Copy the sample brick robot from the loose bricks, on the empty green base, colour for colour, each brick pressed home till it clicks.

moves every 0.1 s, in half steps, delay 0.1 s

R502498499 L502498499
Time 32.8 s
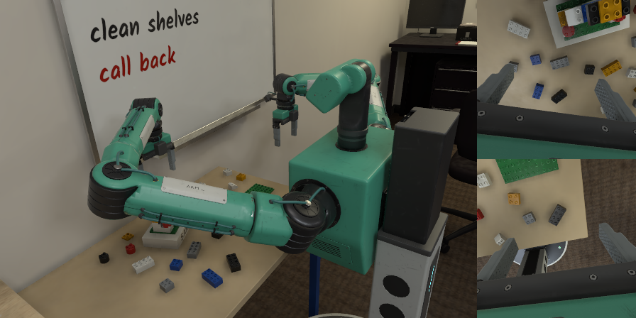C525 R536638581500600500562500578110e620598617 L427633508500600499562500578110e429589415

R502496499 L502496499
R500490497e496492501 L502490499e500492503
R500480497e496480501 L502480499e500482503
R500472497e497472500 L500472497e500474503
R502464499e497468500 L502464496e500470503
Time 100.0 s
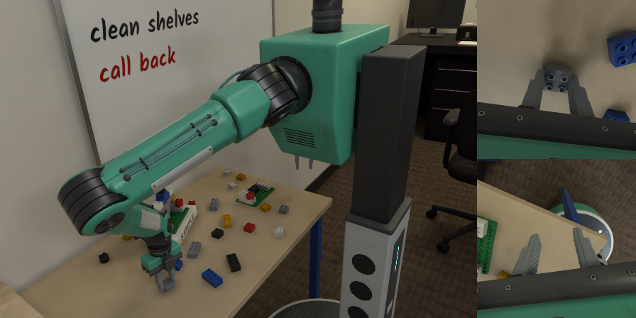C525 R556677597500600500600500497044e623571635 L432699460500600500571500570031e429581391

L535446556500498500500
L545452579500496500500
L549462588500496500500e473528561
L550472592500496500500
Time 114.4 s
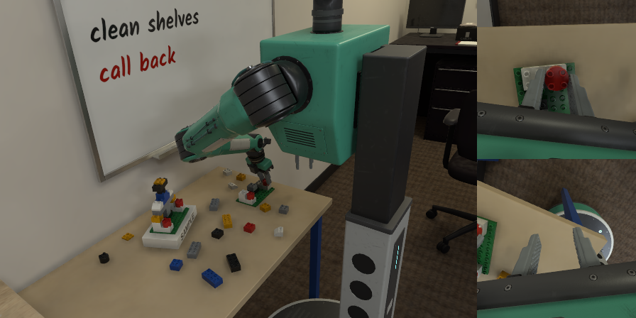C525 R556678597500600500600500497044e623572635 L517693597525594521565500424030e457608511

hold
hold
hold
hold
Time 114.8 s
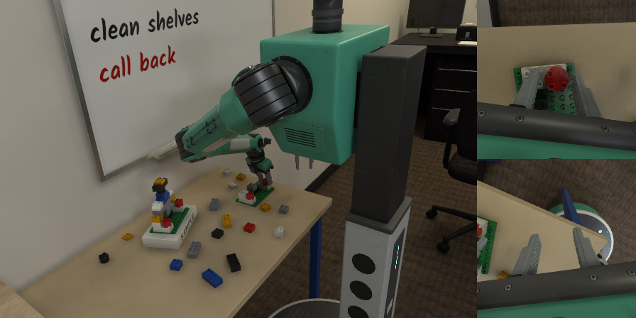C525 R556678597500600500600500497044e623572635 L517693597525595521565500424043e457607511

hold
L500498497
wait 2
R485500514504492499510 L498478491
R469504531507484500500 L493456480501498502500e471474495
R451508548508482501500 L478454451498490504500e450470478
R437510556508482501500 L465464424495482506500e437476460
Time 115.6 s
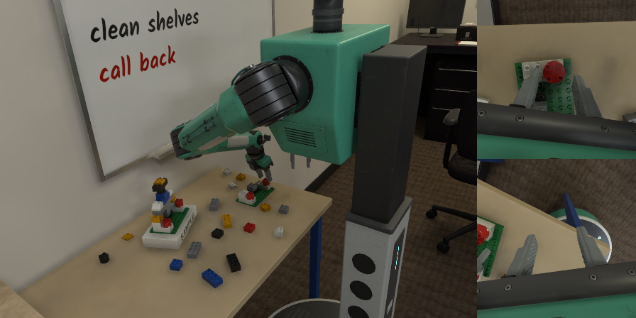C525 R552678602500600503600500505054e620572635 L515687595524595522566500425043e454605510

R428510560508484501500e442506516 L457470404492480506500e434482447
R423510561507484502500e437506516 L456474396492480506500e436484438
R419512559507482502500e434508513 L454478394492480506500e440484435
R417512556508482501500e430512511 L456480393490480507500e446486433
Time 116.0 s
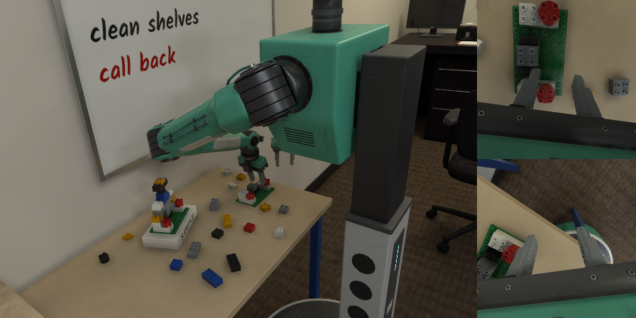C525 R536681615499600508598500517054e608573639 L506681574516597520577500436043e439600499

R414512553508482501500e428512507 L456482393489478506500e449486430
R411512548508482504500e426514506 L455484391491478504500e451486426
R409510542508484504500 L453484392491480504500
R406510539508484504500 L455484391489480506500
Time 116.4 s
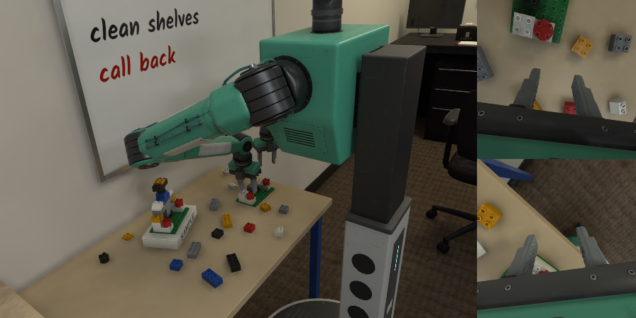C525 R517685627496599513595500531054e593576640 L496677552509598516586500449043e428597483

R405510534508482504500 L455486391489480506500
R405512530508482504500 L455488391489480506500
R404512526508482504500 L455490391490478503500e472478411
R404510523508482504500 L456494390490478503500
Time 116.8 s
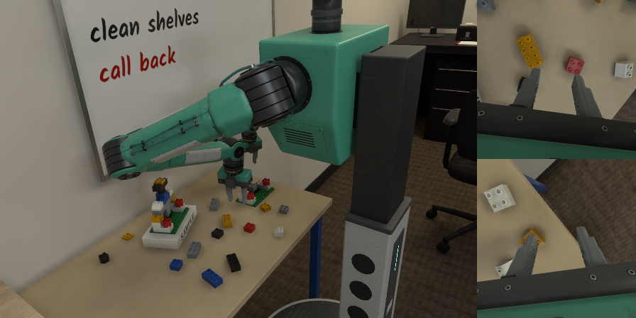C525 R496687635492598517590500543054e577580639 L486674529504599510593500463043e420594465

R409508516506482505500 L456498393490480503500
R418508512506484505500 L460504398490480503500
R439506506505486504500 L469514420490482503500
R460502503505488504500 L481522449491488502500
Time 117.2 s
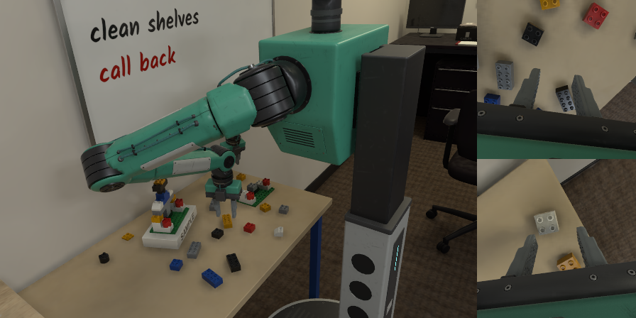C525 R477690639487597520584500554054e561583635 L477675507501600503597500478043e416590443

R481500502 L492516476496494501500e499496486
R497500502
L502500499
hold
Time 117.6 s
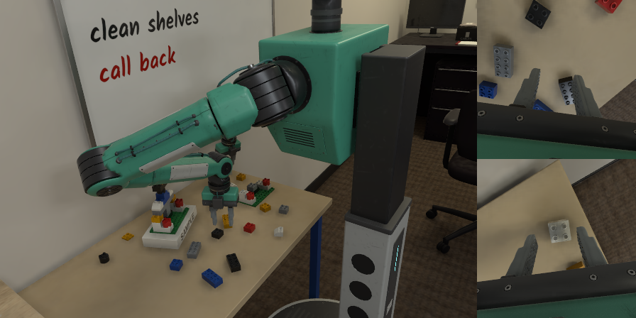C525 R473690639485597521582500557054e557584634 L475677502500600500598500482043e416590438

hold
hold
L501498502
hold
hold
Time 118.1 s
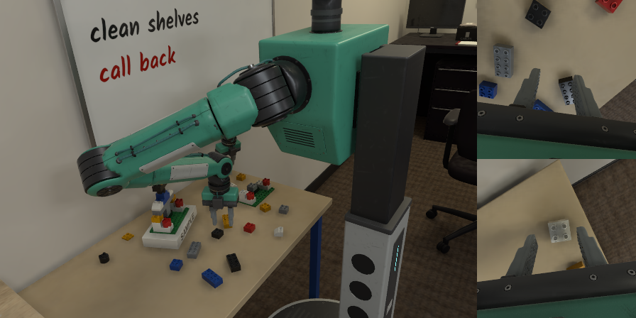C525 R473690639485597521582500557054e557584634 L475678503500600500598500482043e416590438

hold
R503514500 L502500499
R506530501
R506536501
